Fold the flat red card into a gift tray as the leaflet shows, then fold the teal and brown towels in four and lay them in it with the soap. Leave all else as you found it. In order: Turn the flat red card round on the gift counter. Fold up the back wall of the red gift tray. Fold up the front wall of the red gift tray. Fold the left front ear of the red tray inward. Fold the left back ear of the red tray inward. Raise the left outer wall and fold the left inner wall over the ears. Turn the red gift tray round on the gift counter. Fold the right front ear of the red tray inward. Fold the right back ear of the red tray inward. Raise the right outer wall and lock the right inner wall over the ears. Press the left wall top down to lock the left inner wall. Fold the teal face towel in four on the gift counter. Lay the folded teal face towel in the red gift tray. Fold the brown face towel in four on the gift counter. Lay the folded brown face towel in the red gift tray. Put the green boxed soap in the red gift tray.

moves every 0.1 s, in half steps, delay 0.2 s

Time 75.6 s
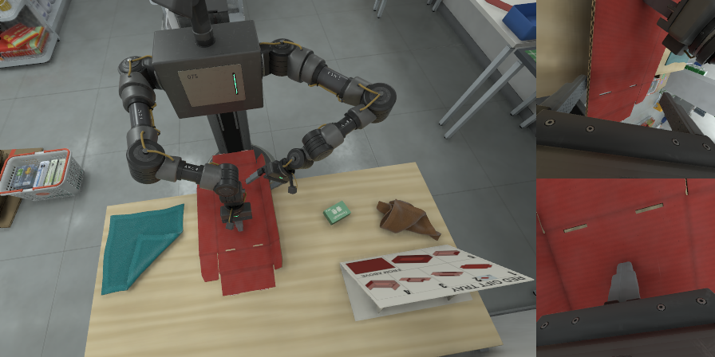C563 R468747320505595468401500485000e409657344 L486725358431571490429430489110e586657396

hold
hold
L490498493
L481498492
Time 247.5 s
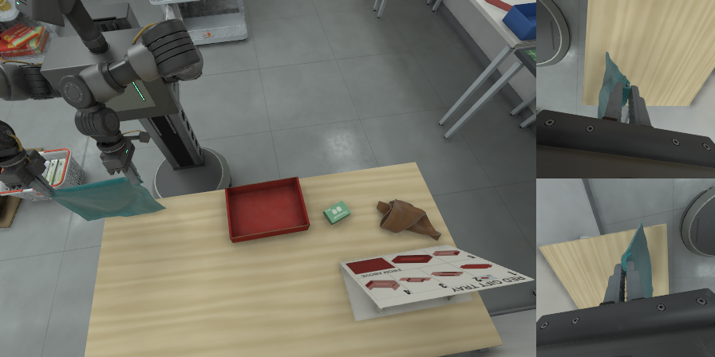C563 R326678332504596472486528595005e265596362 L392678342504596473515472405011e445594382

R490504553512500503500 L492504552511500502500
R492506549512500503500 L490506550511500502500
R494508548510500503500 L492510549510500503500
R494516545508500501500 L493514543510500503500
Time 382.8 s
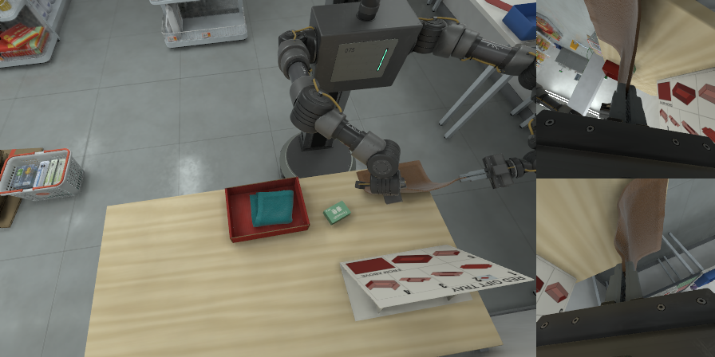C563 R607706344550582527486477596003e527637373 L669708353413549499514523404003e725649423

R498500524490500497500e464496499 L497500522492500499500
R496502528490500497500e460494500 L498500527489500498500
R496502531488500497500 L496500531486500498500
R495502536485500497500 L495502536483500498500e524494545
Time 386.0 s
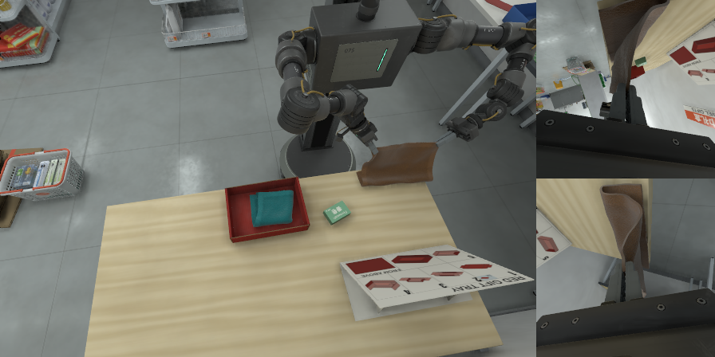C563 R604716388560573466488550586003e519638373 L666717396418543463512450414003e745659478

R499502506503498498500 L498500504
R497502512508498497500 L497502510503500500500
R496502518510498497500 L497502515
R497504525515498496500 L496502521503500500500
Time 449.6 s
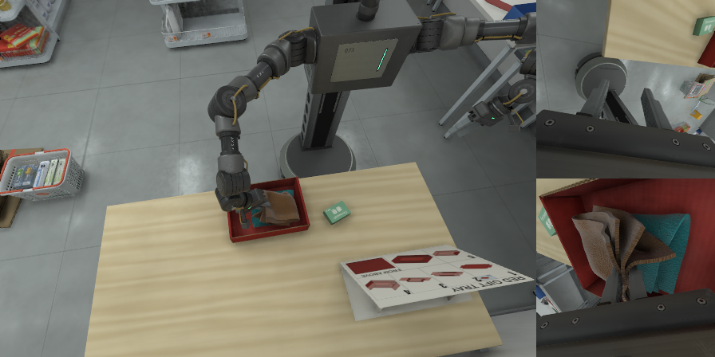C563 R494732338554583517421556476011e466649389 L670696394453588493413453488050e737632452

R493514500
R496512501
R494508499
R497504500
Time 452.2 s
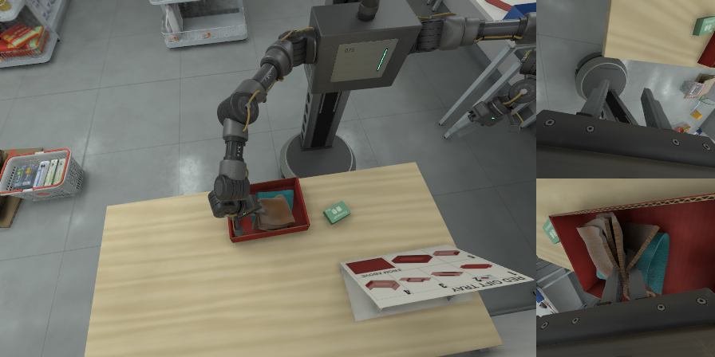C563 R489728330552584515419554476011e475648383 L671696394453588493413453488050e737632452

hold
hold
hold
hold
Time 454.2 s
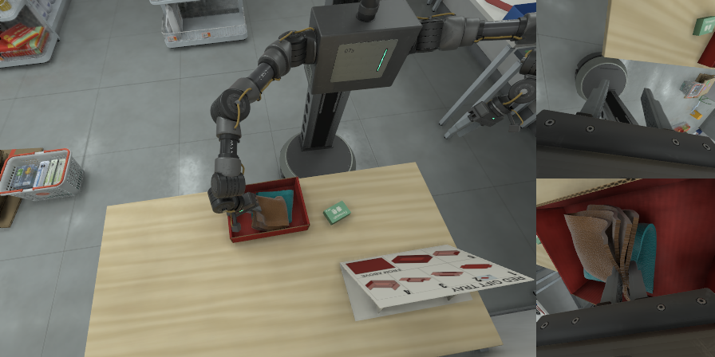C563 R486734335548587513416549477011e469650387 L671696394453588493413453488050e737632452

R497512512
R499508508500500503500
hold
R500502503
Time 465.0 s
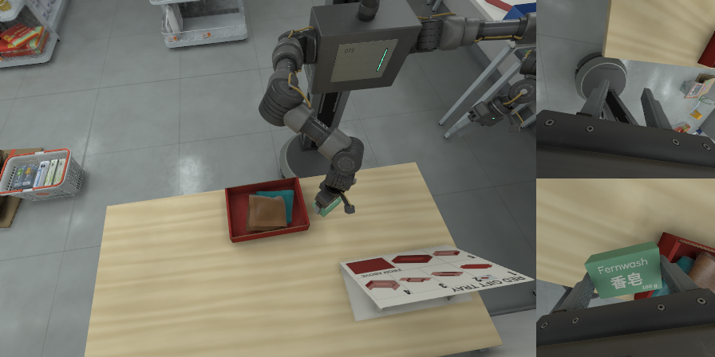C563 R548720335500600500424500435090e506631376 L671696394453588493413453488050e737632452

R428490512500470500500
R426494511500470500500
R424494510500472500500
R426496509500472500500
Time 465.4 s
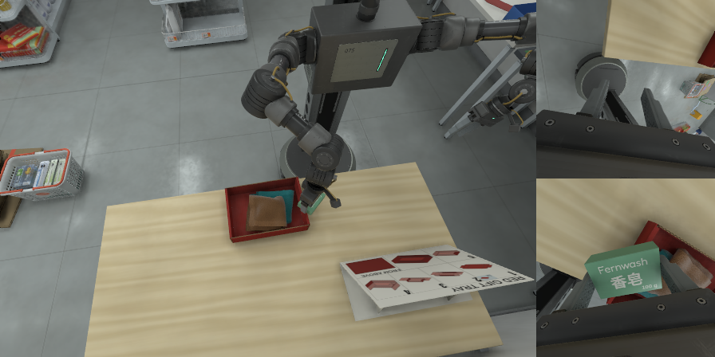C563 R534718338500600500439500421090e494627380 L671696394453588493413453488050e737632452

R429496506500472500500
R428498505501474502500
R430500503501474502500e452514519
R428502502500472500500e451512522
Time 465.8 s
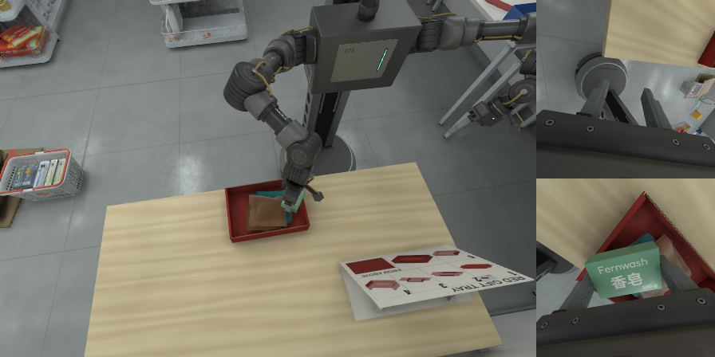C563 R518717340500600500457500410090e482626385 L671696394453588493413453488050e737632452

R426502501500472500500
R426502501500472500500
R427502500500472500500
R428504502500472500500e463518518
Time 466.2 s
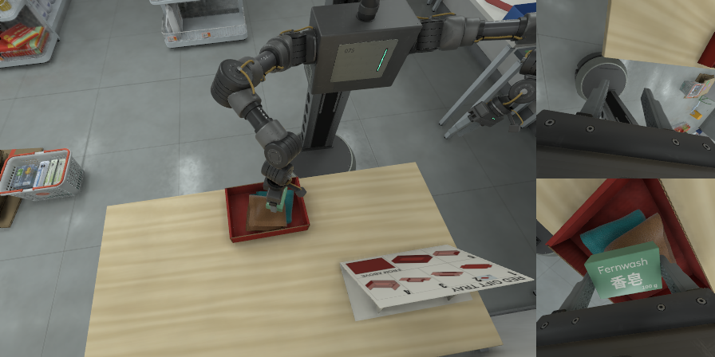C563 R502718340500600500476500403090e472627390 L670696394453588493413453488050e737632452

R430506501498474501500
R432508499498478501500
R433508498500480500500
R439510499501482502500
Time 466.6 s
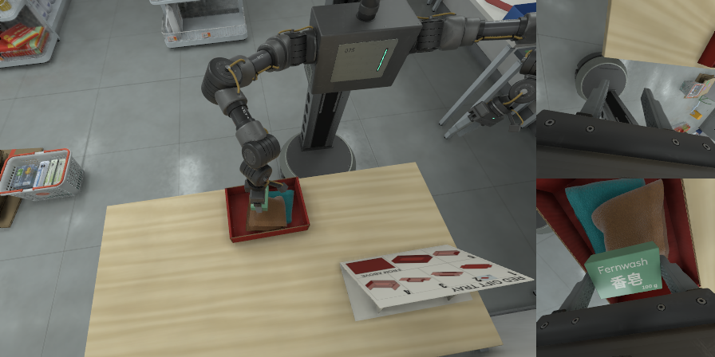C563 R487719341500600500497500400090e464630395 L671696394453588493413453488050e737632452

R446520498501484502500
R453530498500488500500
R464538499500492500500e484536502
R474540499
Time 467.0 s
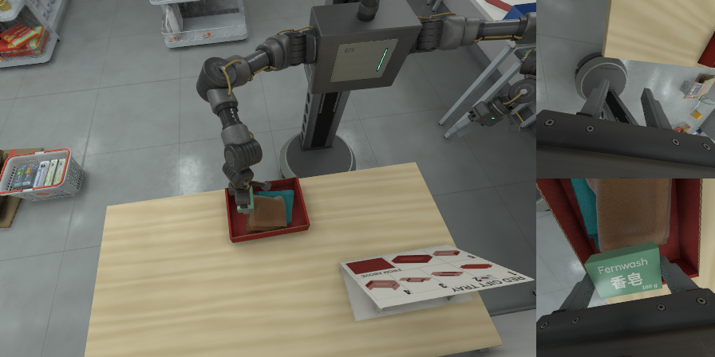C563 R474722341500600500510500401090e461632397 L671696394453588493413453488050e737632452

R484540499
R496532498
R500526500
R500520500
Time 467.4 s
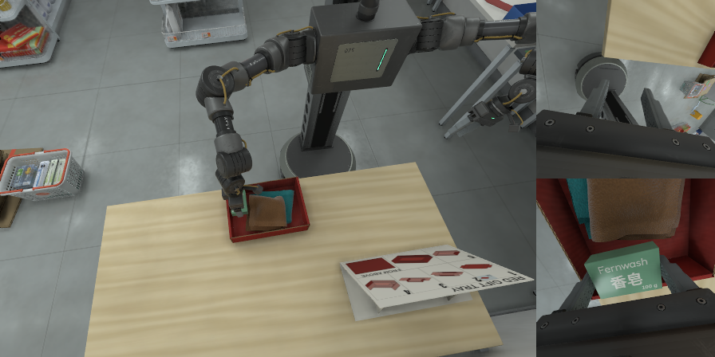C563 R468730340500600501514501401090e459638397 L670696394454588493413453488050e737632452

R500514500
R500508500
hold
hold
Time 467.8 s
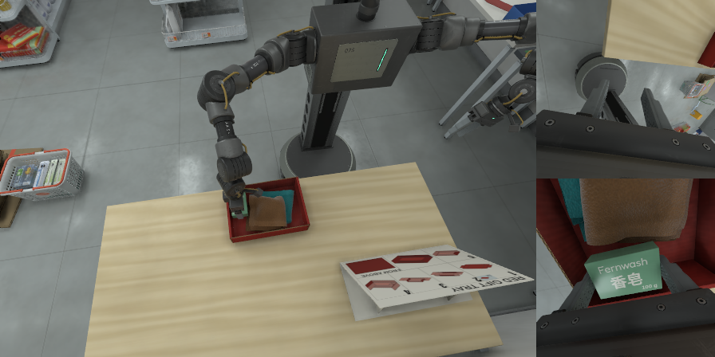C563 R468735340500600501514501401090e459641396 L670696394453588493413453488050e737632452

hold
R498500501
R498502501
R498506501
R497508502e494516502
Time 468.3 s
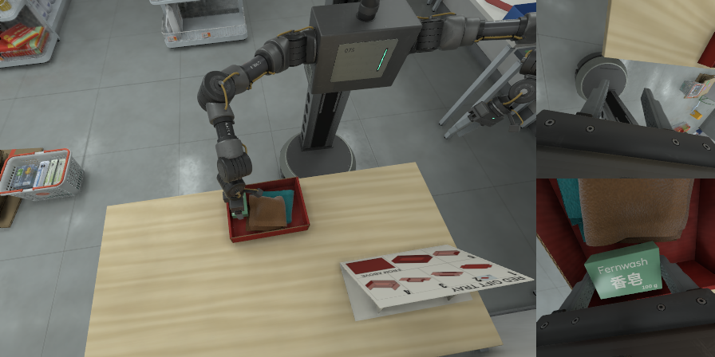C563 R468736340500600500514500401090e459642396 L671696394453588493413453488050e737632452

R494508502
R494510502
R497510502
R498510501
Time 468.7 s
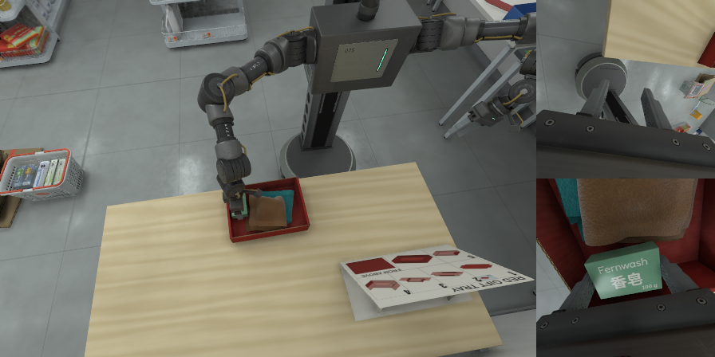C563 R467737341500600501514501401090e458644396 L671696394453588493413453488050e737632452

R498510501
R498510501
R498510501
R498510501
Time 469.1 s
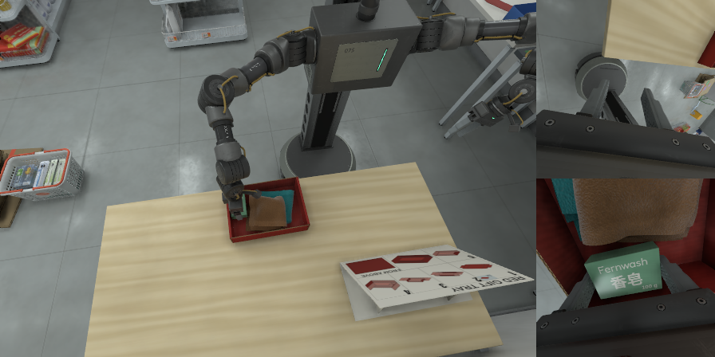C563 R466740341500600500514500401090e458645396 L671696394453588493413453488050e737632452

R500510500
R500510500
R500510500
R498510501
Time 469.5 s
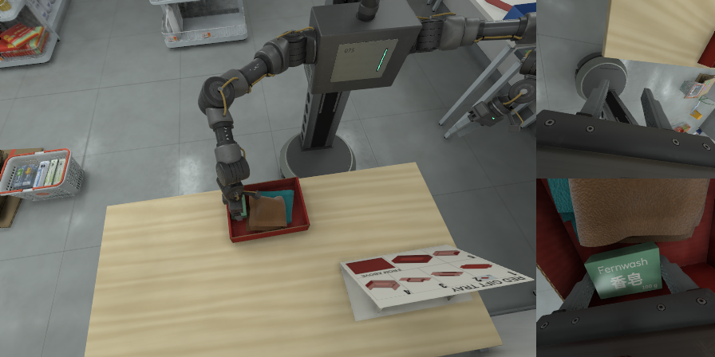C563 R466742341500600501514501401090e458647396 L670696394453588493413453488050e737632452

R500510503
R501510502
R500508500
R500506500
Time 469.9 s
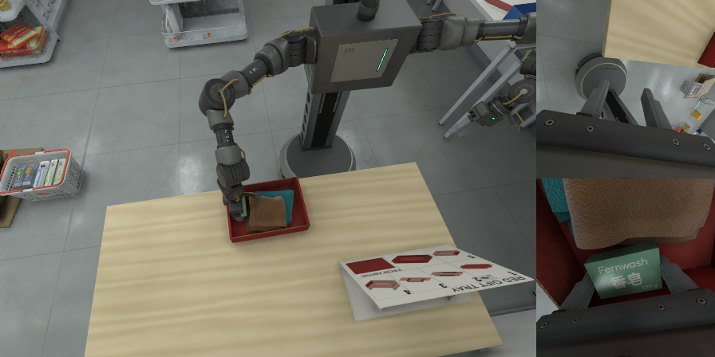C563 R466745341500600500514500401090e458648396 L670696394453588493413453488050e737632452

R500498500
hold
hold
hold
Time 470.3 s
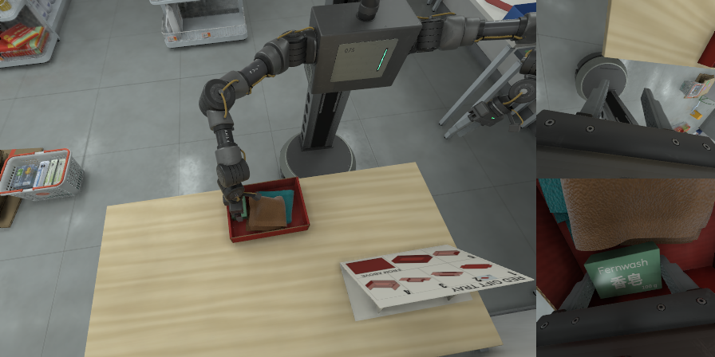C563 R466745341500600500514500401090e458648396 L671696394453588493413453488050e737632452

hold
hold
R500500500500500500509
hold
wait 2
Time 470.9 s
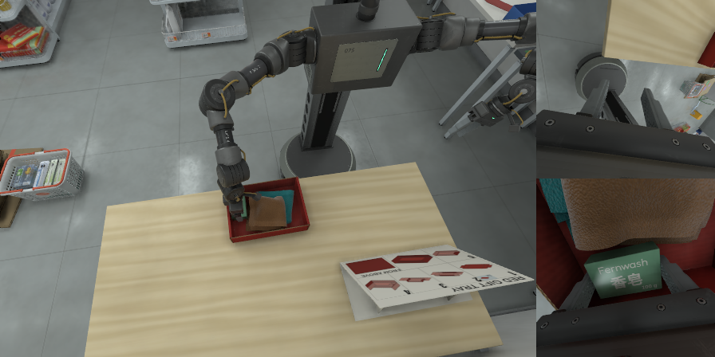C563 R466745341500600500514500401090e458648396 L670696394453588493413453488050e737632452

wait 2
R500498500
R500494500
R501486502
R501480502498498501500
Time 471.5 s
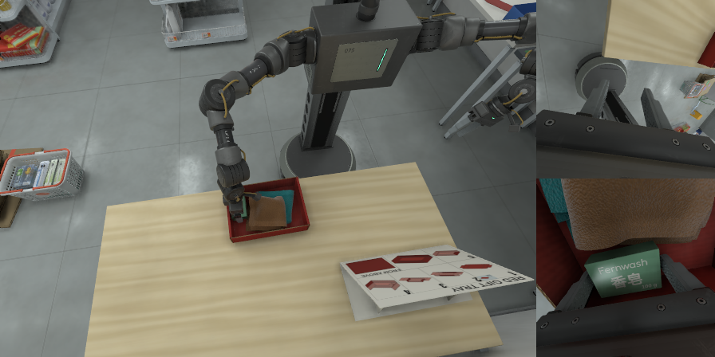C563 R466745341500600500514500401099e458648396 L671696394453588493413453488050e737632452

R501470502
R501462502
R500452500
R500444500499502498500
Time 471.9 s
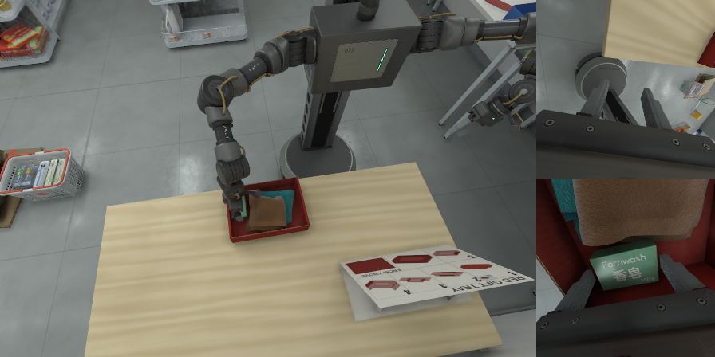C563 R466740341500600500515500401099e457646397 L670696394453588493413453488050e737632452

R498440501
R498442504500504500500
R495442504501506502500
R495446504500508500500
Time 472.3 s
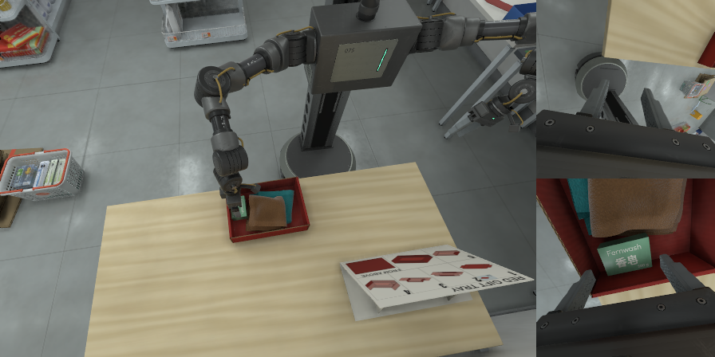C563 R466728341500600499514499401099e456640399 L671696394453588493413453488050e737632452

R495452506500510500500
R491456512502512499500
R488456517502514499500e493472518
R486458521500516500500e491468522
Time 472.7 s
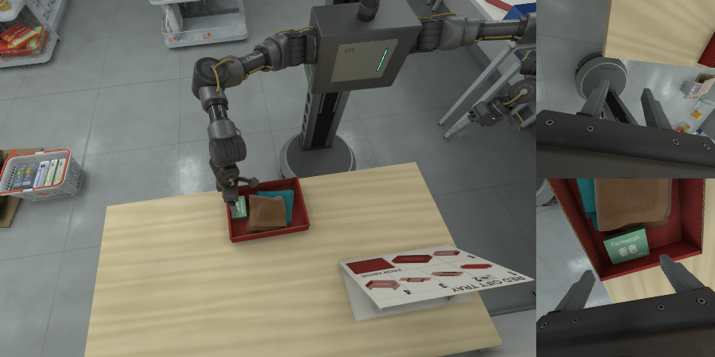C563 R465717343500600499507499400099e455635402 L671696394453588493413453488050e737632452

R483460528501518502500e487474525
R480462533500522500500e480476533
R477466535500526500500e478476537
R475468539500528500500e476482538
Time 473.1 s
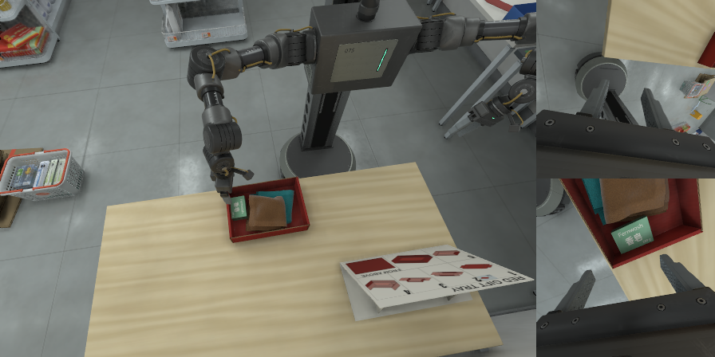C563 R462708348500600499494499400099e453629406 L671696394453588493413453488050e737632452

R474472542500528500500e475490539
R476478541502526499500e476494538
R479482536502522499500e483488533
R482486529500520500500e487486530
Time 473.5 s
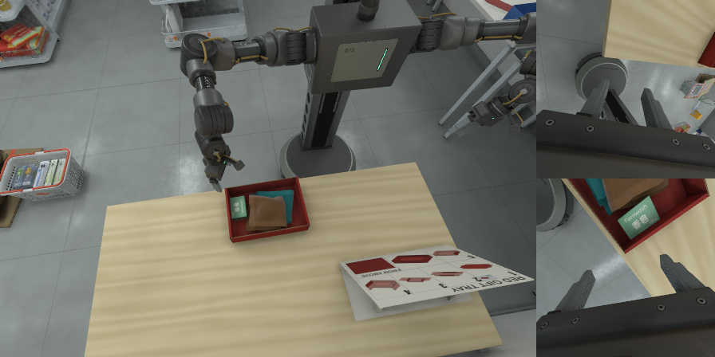C563 R456701357500600499472499404099e446625417 L671696394453588493413453488050e737632452

R487490523501516502500e491490522
R492494516501510502500e496494511
R496496508
hold
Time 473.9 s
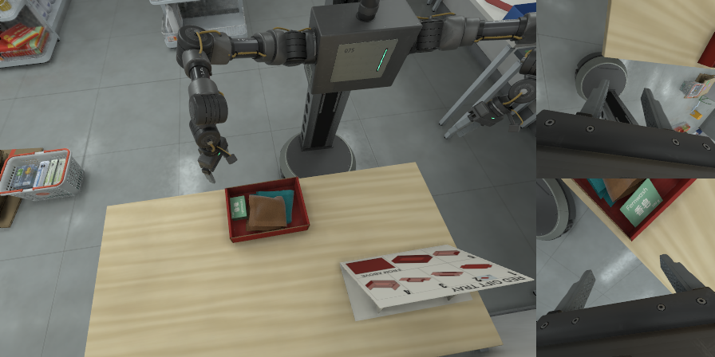C563 R453699362500600499461499408099e444623422 L671696394453588493413453488050e737632452

hold
hold
hold
hold
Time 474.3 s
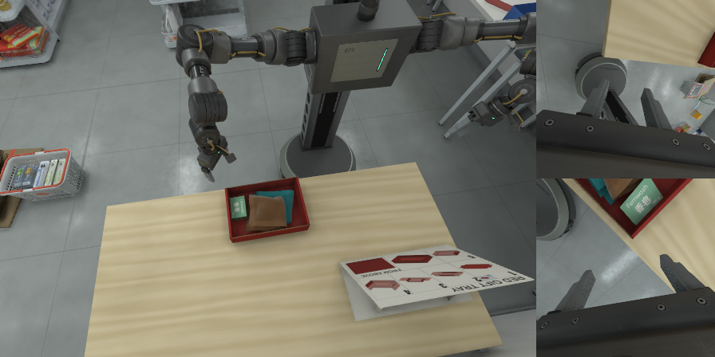C563 R453698363500600499461499408099e444623423 L670696394453588493413453488050e737632452

hold
hold
hold
hold
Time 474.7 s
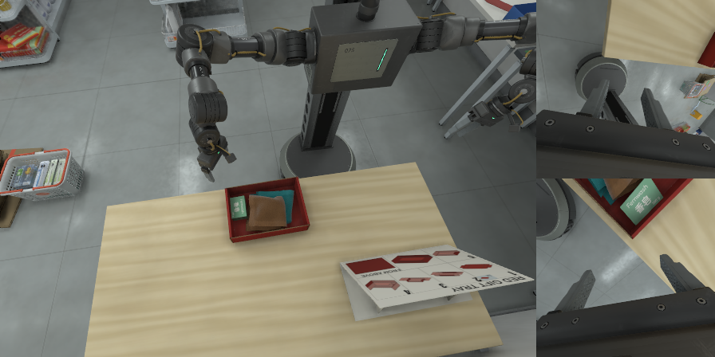C563 R453698363500600499461499408099e444623423 L671696394453588493413453488050e737632452

done
